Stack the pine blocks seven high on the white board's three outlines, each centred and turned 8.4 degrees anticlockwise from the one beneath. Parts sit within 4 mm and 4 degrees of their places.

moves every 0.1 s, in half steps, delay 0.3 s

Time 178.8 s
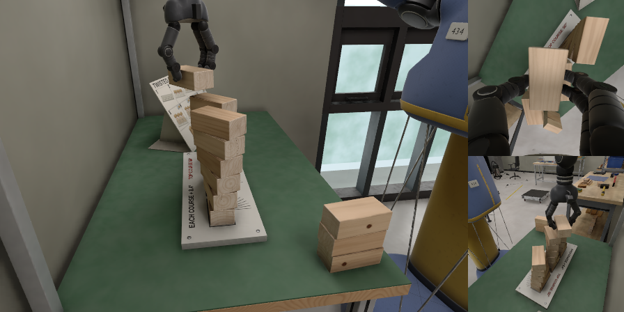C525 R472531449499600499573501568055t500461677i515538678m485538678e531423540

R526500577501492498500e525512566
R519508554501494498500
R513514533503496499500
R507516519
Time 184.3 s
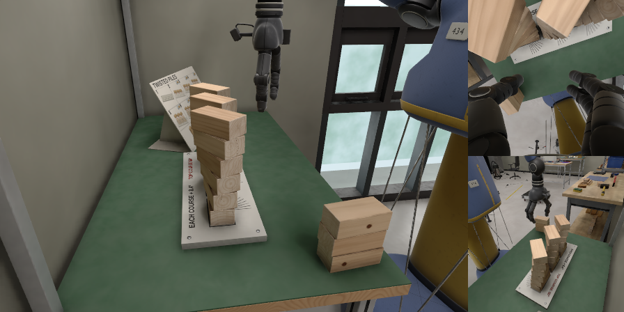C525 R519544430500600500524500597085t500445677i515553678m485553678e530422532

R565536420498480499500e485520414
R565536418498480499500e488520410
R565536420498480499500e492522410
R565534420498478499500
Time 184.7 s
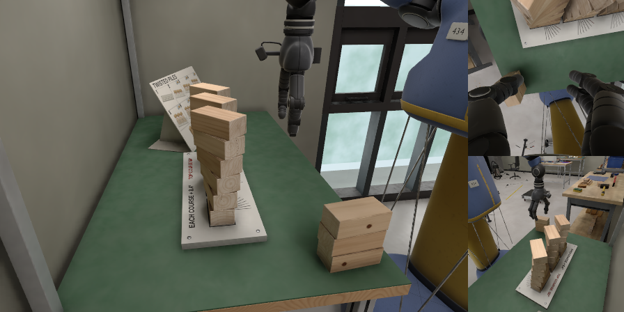C525 R534553411500600501507499600085t500445677i515553678m485553678e526423512

R565534420498478499500
R565536418498480499500
R559534424498482499500e508524406
R554534433500482500500
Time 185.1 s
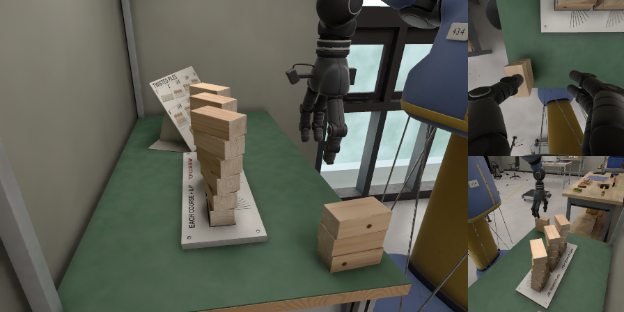C525 R547561394500600500491500600085t500445677i515553678m485553678e525426491

R541532448497486501500
R530532465497492501500
R516528482498496499500
R510522488
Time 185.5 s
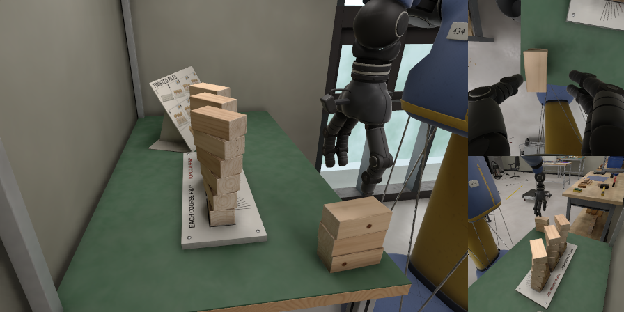C525 R558568380500600501479499598085t500445677i515553678m485553678e527431470

R506512494500498500500
R505504497
hold
hold
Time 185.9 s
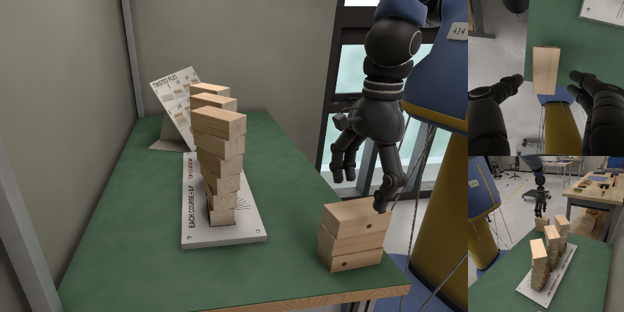C525 R562575374500600500475500597085t500445677i515553678m485553678e527436463

hold
hold
hold
hold
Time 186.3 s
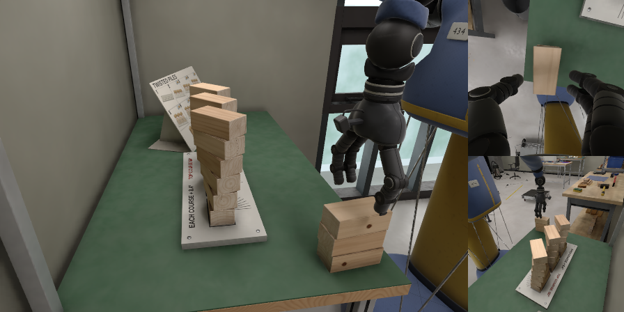C525 R562575374500600500474500597085t500445677i515553678m485553678e527436462

R503500499
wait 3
R503510499t500505500i500495500m500495500
R503524497499502502500
R503536497i500495500m500495500
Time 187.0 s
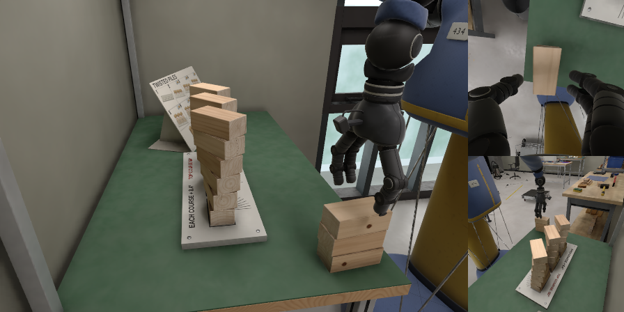C525 R562575374500600500474500597085t500445677i515553678m485553678e527436462

R503538497t500505500i500495500m500495500
R503536499t500505500i500495500m500495500
R504532499t500505500i500495500m500495500
R503522499t500505500i500495500m500495500
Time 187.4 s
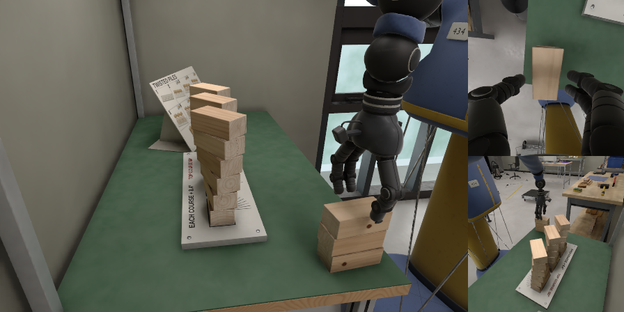C525 R562580374500600500475500597077t500449677i515549678m485549678e526440460

R504514499t500505500i500495500m500495500
R503506499t500505500i500494500m500495500
R503504499t500505500i500494500m500495500
Rt500506500i500499500m500495500
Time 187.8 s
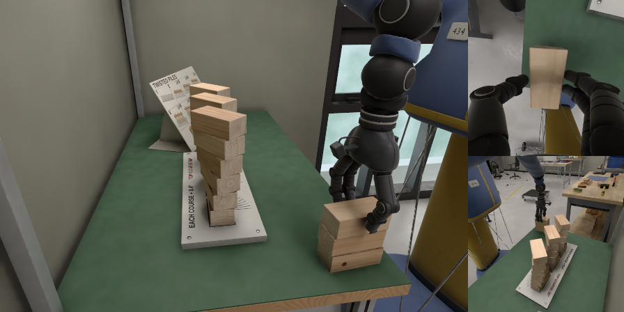C525 R562587374500600500475500597063t500456677i515542679m485542678e525445458

Rt500504499i500497499m500498499
Rt500508498i500493498m500494499
Rt500513497i500488498m500489498
R503494499t500514497i500488498
R500478500t500515497i500487498m500488498e501484509
R495460503501502498500e503474518
R485442508501506498500e503462530
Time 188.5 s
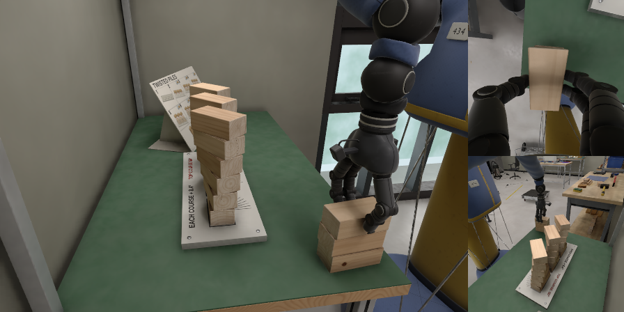C525 R562589374500600500475500597055t500461677i515539678m485539678e525446458

R472430515500510500500
R455420524500514500500
R442418530502518501500
R435416534502522501500
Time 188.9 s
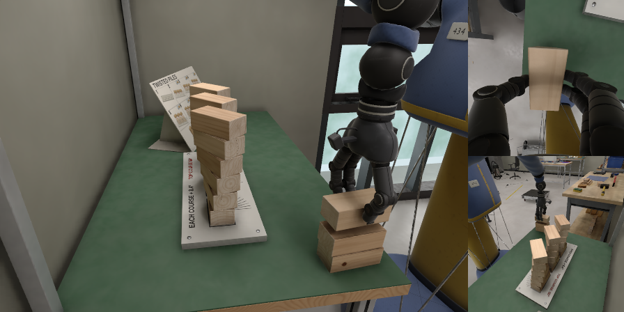C525 R560582375500600500477500597055t500461677i515538678m485538678e525441462

R435414534502522501500
R435416534503522499500e508456568
R436414532500522500500
R433412534500522500500
